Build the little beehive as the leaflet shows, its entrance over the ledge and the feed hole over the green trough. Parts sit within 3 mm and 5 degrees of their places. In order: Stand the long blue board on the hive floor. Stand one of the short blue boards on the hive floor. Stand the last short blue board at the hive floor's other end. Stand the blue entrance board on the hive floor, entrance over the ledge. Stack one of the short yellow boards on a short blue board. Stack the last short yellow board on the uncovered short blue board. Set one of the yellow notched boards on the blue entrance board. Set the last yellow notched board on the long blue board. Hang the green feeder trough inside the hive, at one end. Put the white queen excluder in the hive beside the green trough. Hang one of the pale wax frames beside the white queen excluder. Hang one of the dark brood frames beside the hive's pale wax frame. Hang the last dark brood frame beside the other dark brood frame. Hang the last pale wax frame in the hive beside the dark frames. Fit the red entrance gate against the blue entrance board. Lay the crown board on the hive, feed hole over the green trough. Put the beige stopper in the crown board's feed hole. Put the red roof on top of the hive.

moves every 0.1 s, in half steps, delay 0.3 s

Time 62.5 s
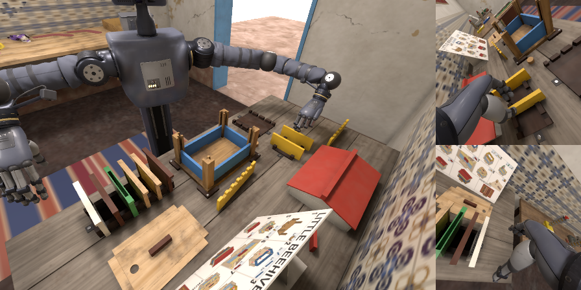C543 R395603326500600500549500413096t515488623i521606624m504606625r487607622l472604602e318579388 L599633428500600500572500570022t515472625i524435626m507435625r490460566l478461560e566586500

L500534500
L500524502
L500512500
L500504500
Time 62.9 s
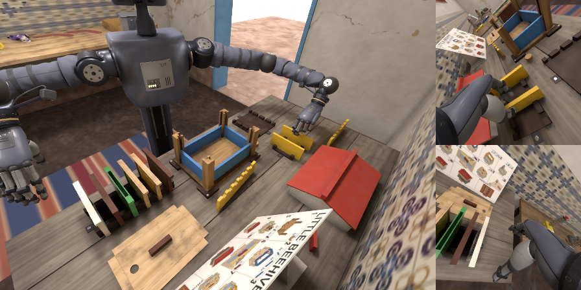C543 R395603326500600500549500413096t515488623i521606624m504606625r487607622l472604602e318579388 L599640428500600500572500570022t515472625i524435626m507435625r490460566l478461560e566589500

hold
Lt500495500i500505500m500504500
Lt500494500i500506500m500505500
Lt500494500i500506500m500505500
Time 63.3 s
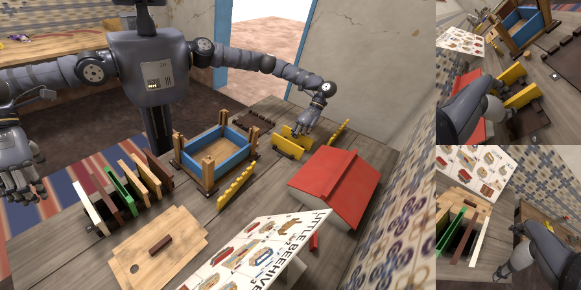C543 R395603326500600500549500413096t515488623i521606624m504606625r487607622l472604602e318579388 L599642428500600500572500570022t515472625i524435626m507435625r490460566l478461560e566589499

Lt500494500i500506500m500505500
Lt500498499i500502499m500501500
Lt500494498i499503499m499502499r500500499l501500499
Lt501489496i499505498m499504498r500500497l501500497
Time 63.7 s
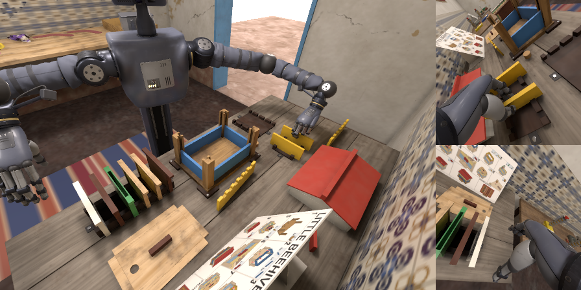C543 R395603326500600500549500413096t515488623i521606624m504606625r487607622l472604602e318579388 L599642428500600500572500570010t515466625i524441626m507440625r490460566l478461560e566589499

Lt501487496i499506498m499506498
L500498500i499507498r500500497l501500497
L500490500m500505498r500500497
L498476500l501500498
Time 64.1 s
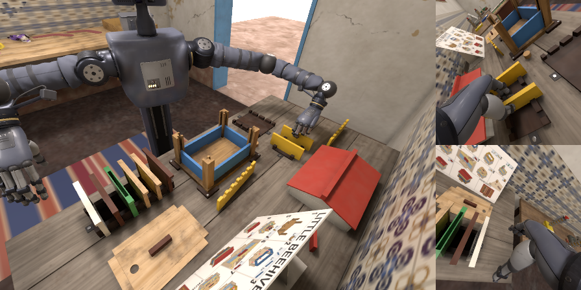C543 R395603326500600500549500413096t515488623i521606624m504606625r487607622l472604602e318579388 L599642428500600500572500570006t515463624i524442625m506442625r490460564l479461558e566589499

L496446499r500500497l500500498
L488420500l500500498
L468410498
L448412494r500499498l500499498
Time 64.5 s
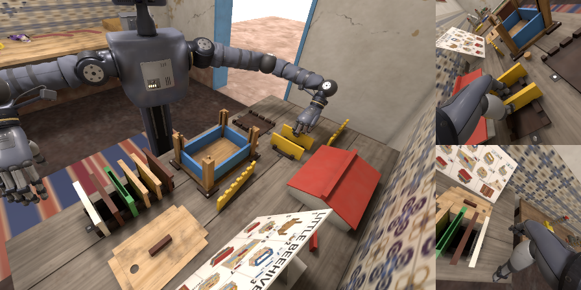C543 R395603326500600500549500413096t515488623i521606624m504606625r487607622l472604602e318579388 L598638428500600500572500570006t515463624i524443625m506442625r490460561l479461555e566588500

L436416494500498502500
L428422492
L422428491r500499499l500499499
L418434491
